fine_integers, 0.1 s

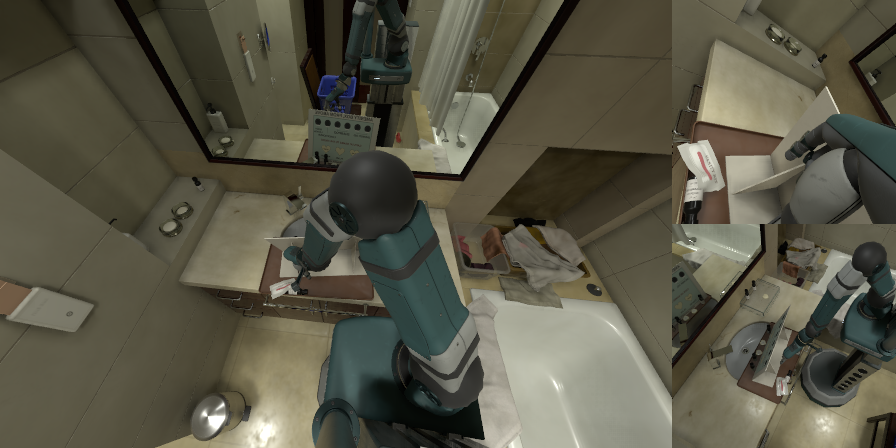R 320 361 1021, 1 -4 -100, 57 82 -3, 62, tips 15 -6 125, 15 99 125, 6 44 74. Base. Head 8 55. Camera 12 184 1754, 57 8 -82, 14 -99 0
32008,36148,102071,9287,29751,-596,6235,1480,-597,12465,1506,9911,12530,600,4365,7447,0,0,0,1404,9587

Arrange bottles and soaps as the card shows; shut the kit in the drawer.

31371,38536,97579,6725,29822,-1653,6228,1488,-587,12468,1511,9933,12525,647,4367,7438,-11,0,5,1400,9570
